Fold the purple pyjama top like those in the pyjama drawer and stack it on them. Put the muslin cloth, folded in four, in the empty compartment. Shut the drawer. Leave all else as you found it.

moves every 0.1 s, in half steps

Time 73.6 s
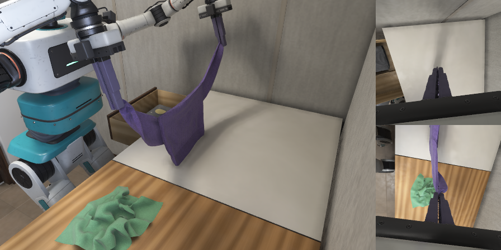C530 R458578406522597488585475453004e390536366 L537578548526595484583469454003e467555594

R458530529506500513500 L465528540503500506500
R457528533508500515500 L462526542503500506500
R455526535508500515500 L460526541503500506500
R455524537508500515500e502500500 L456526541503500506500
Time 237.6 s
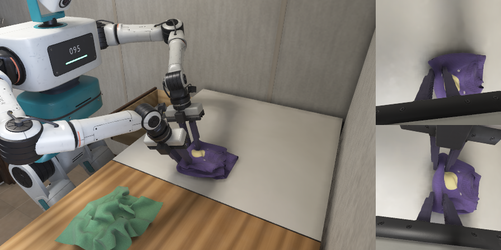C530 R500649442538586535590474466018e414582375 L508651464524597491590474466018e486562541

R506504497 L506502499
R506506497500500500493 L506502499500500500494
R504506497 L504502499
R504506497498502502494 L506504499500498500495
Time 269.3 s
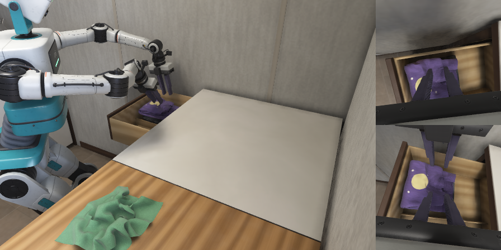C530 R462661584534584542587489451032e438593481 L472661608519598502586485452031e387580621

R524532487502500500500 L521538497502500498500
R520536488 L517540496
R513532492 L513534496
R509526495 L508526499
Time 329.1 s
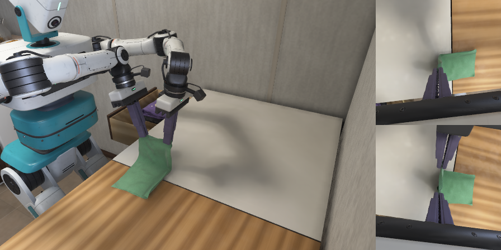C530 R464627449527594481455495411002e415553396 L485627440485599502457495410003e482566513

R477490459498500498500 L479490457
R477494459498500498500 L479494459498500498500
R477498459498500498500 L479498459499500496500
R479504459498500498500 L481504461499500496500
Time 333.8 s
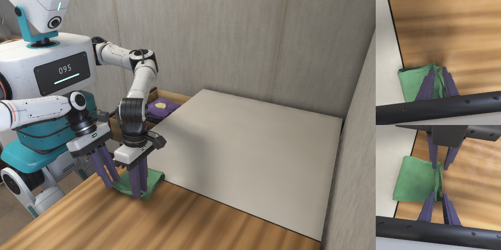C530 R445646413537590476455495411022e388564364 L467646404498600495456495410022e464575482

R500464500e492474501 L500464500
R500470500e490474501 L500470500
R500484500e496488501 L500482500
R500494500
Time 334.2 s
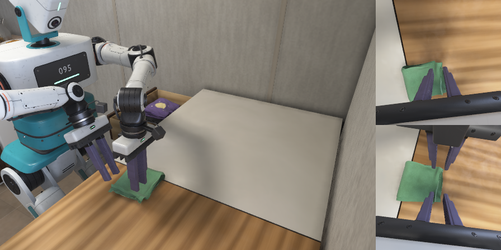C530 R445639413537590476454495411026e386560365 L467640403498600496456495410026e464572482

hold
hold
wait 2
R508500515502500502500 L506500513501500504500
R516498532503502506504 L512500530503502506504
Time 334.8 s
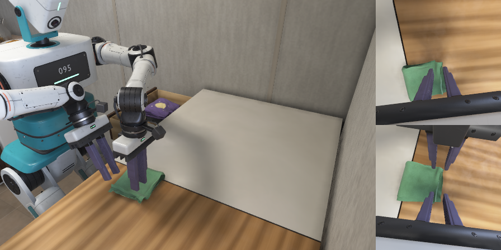C530 R446639414537590476454495411026e388560365 L467640404497600496456495410026e464572482

R524498549505504511500 L522500545505504509500
R527500558506504513507 L526500552506506513507
R527502558508504513500 L525500554506504515500
R527502554508504513509 L522500551506504515509
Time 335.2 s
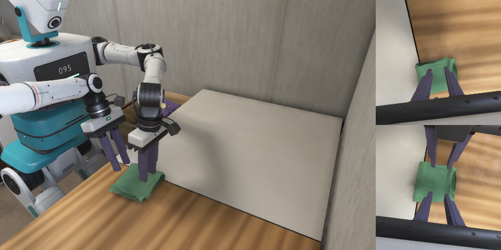C530 R451639425527594479452495412033e399560374 L472640415488599500454495411033e471573490

R524504549506504513500 L520502547508504513500
R522506545506502513500e538504537 L519504543508502513500
R521514541509502511500e532506534 L517512539506502513500
R520524535509500511503e527518526 L516520534506500513503
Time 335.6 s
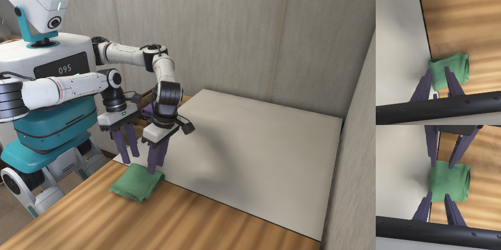C530 R456641435517597484450495413035e408561382 L476641425478597505452494412035e474575494

R513526522505500509500 L509524521507500509500
R507524509503500504500 L505524511505500505500
R500524502 L499524504502500502500
R500524500 L500524500
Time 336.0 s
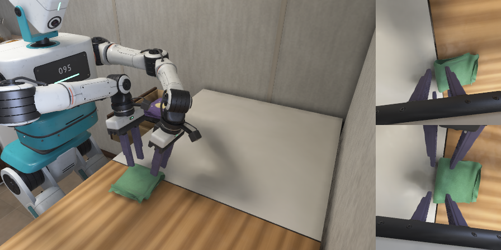C530 R458646438513598487451495413038e411565385 L478646428473596509453495412038e474579494

R500522500500500500500 L500522500
R500522500 L500522500
R500520500 L500518500
R500514500 L500514498
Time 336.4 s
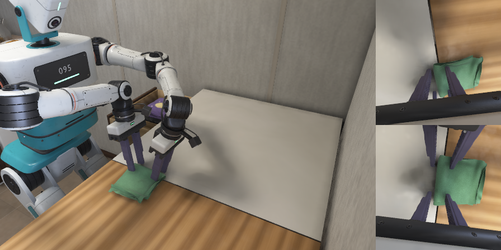C530 R458651438512598487451494413038e412568385 L478651428473596509453495412038e474581494

R500506500
L500502500
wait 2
R500500500500500500495 L500500500500500500495
hold
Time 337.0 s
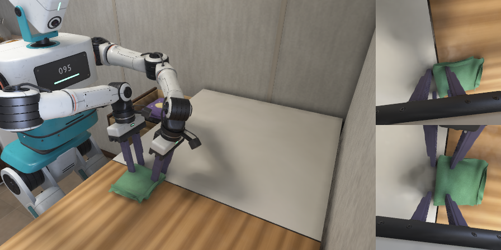C530 R458652438513598487451495413038e412568385 L478652428474596509453495412038e474581494

R502502502 L502500502
hold
hold
hold
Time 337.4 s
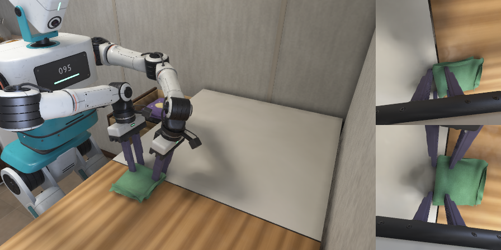C530 R458652439513598487451494413033e412568385 L478652428474596509453495412033e474581494

R500500500500500500496 L500500500500500500495
hold
R500500502500500500495 L500500502500500500496
hold
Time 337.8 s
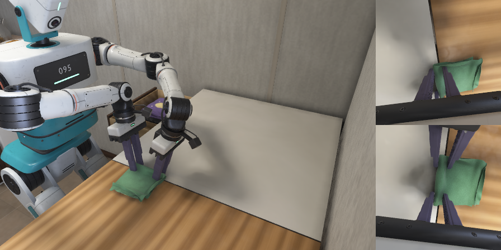C530 R458652439512598486451494413024e412568385 L478652428474596509453495412024e474581494

R502502502
hold
hold
hold
hold
hold
hold
hold
hold
hold
hold
hold
hold
hold
hold
hold
hold
L502500500
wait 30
R500500500500500500495 L500502500500500500495
hold
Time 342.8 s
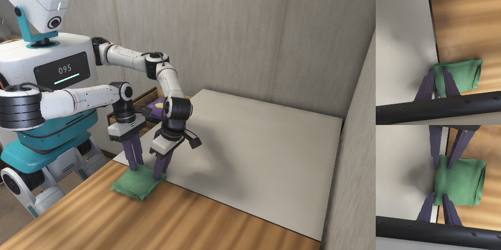C530 R458652439512598486451494413024e413568385 L478652428474596508453495412024e474581494

L500500502
R502502500
hold
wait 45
R500502502502500500495 L500502500500500500495
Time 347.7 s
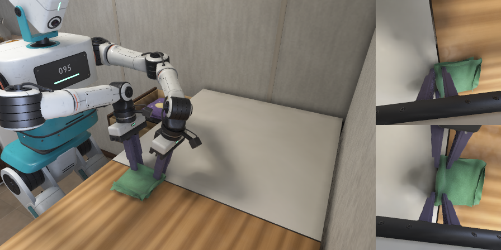C530 R458652439512598486451494413019e413568386 L478652429474596508453495412019e475581495

L502502500
hold
hold
hold
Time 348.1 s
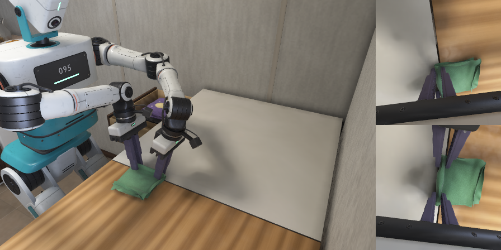C530 R458652439512598487451495413014e413568385 L478652429474596508453495412014e475581495

hold
R502502500500500500496 L500500500500500500495
R502502502 L500500502
R500502502500500500497
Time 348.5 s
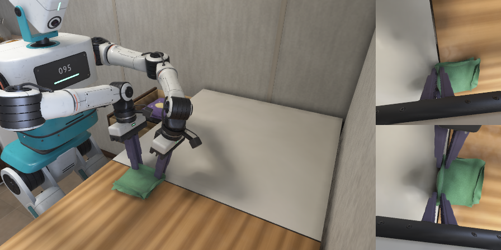C530 R459652439512598487451495413011e413568386 L478652429474596508453495412010e475581495

hold
L502502500500500500497
hold
R502502500500500500497
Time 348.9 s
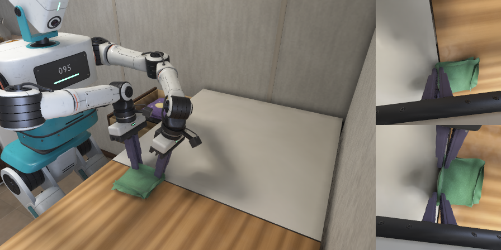C530 R459652440512598487451495413010e413568386 L478651429473596508453494412006e475581495

R502502500500500500490
L504506502
R500504502 L504506502502500500490
hold
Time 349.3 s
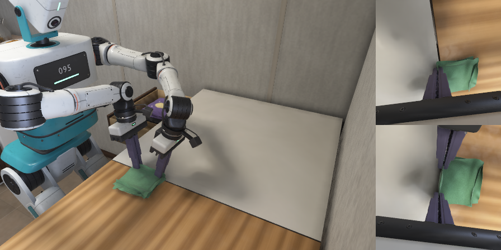C530 R459652440513598487451495413003e413568386 L478652429473596509453495412003e475581495

hold
hold
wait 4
R500494500 L502494500
R500484500 L500484500
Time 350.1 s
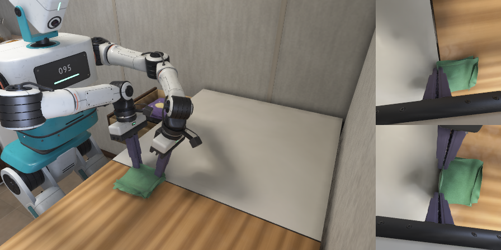C530 R459651440512598487451495413003e413568386 L478651429473596509453495412003e475581495

R498474498 L500474498
R498468498 L500468498
R498464500 L502466498
R498464502 L502466498
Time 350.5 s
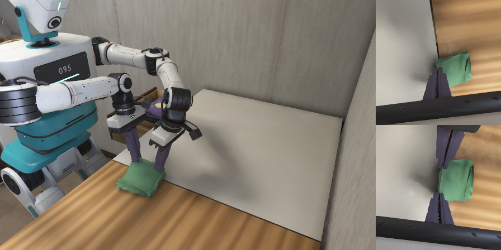C530 R459644439513598487451495413003e412565385 L478644429473596509453495412002e475578495

R498466502 L502466500
R498468504 L502466502
R501466506 L504466502
R501466508 L505466505
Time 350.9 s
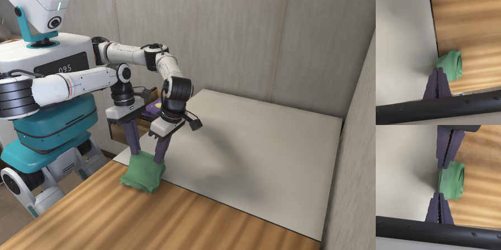C530 R459637440513598487451495413003e411561386 L478636430473596509453495412002e475574495

R501466508 L505466507
R501468510 L505466507
R501474510 L505474507
R501482508 L505482505
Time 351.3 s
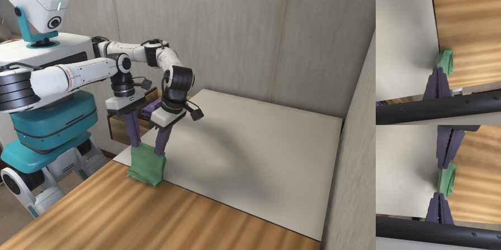C530 R460630442513598487451495413003e411558387 L479630431473596509453495412002e475571496

L504490502
R500498502
R498500502
hold
R500498502 L504498501
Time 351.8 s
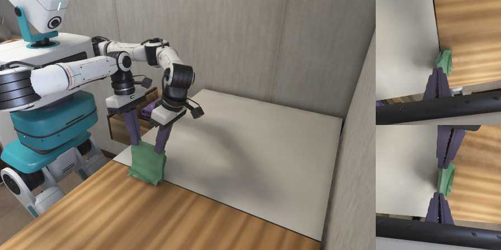C530 R460629442513598487451495413003e411557388 L479629431473596509453495412002e475570497

R503486504500496500500 L505486505500496500500
R505472509500492502500 L509472511500492500500
R506456513500488502500 L512458518500488500500
R508450515502486502500 L516450520500486502500
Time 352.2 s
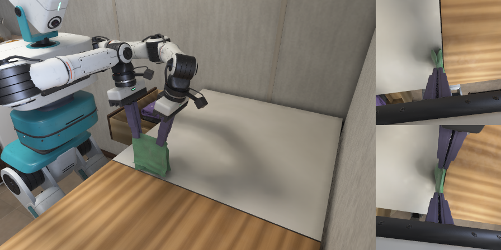C530 R461622444513598488457494410003e411555389 L481622434472596508458495409002e476567499

R505456511502484502500 L516454520500484502500
R503466504502482502500 L514468520500480500500
R502476502499478504500 L512478518500476502500
R498484498498476504500 L510482515498474504500
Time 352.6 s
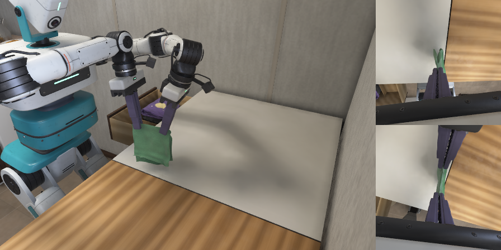C530 R462615445513599490471494405003e411552390 L483616438469595503473494404002e478564505

R499488496498476504500 L508486515498474502500
R497490494498476504500 L506490515498474502500
R495492491498476504500 L504492515498474502500
R495496489498474504500 L502494512498472504500
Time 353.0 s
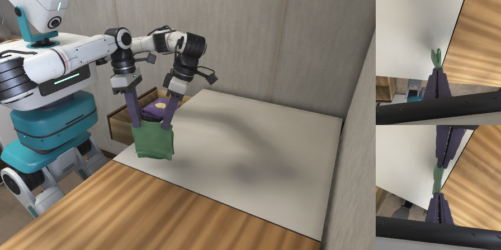C530 R462613443513599490489492401003e410552389 L484613442468595495492492401002e481564514

R495498489498474504500 L499496506498472504500
R494500487498476504500 L496500501498474502500
R492500483496476503500 L494500499498474502500
R491500479496476503500 L492500499496472503500e506494535
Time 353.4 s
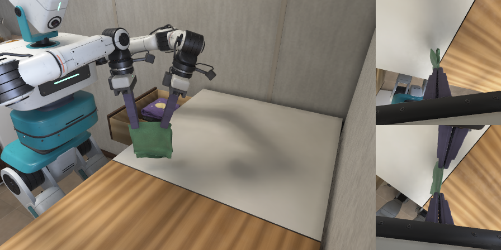C530 R460613440512599490507489401003e409553387 L482613442468594487511490401002e483564521

R489502474496476503500 L488500496496472503500e506498535
R487502472496478503500 L487500494496474501500e504498531
R487500476496482503500 L489502493496480501500e503500523
R490500483496486501500 L491500495498486502500
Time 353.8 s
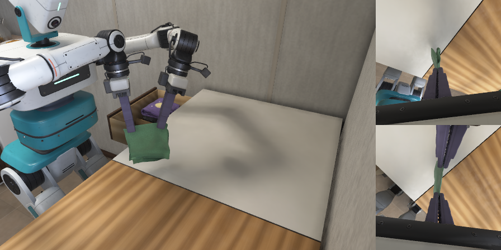C530 R458613435512599489523487404003e406554383 L479613441469593479528487405002e484563527

R495500491 L496500498498492502500
hold
R500500498500500502500 L502502500
hold
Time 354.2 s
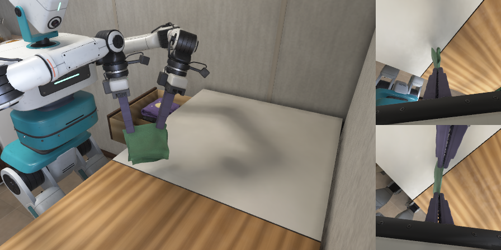C530 R458613434512599489525486404003e405554382 L479613440469592477530487406002e484564528

hold
hold
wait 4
B498500500
B488500500
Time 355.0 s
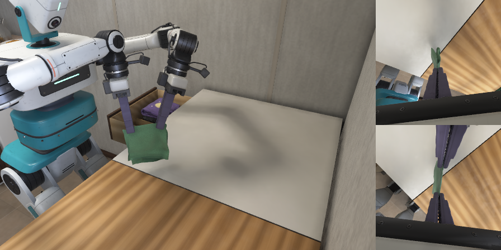C530 R458613434512599489525486404003e405554382 L479613440469592477530487406002e484564528

R498500502 B473500500
B460500500
B454500500
B458500500
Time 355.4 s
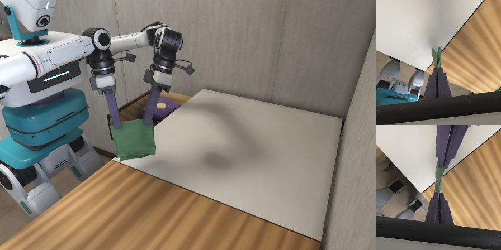C530 R444613442512599489525486404003e392554389 L466613448469592477530487406002e471564536

B470500500
B487500501
B499500506
B502500516
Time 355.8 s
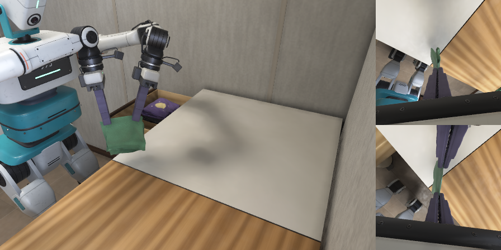C530 R437613447512599489525486404003e385554394 L459613452469592477531487406002e463564540

B500500528
L499498504 B497500539
B496500548
R500500502 B496500557
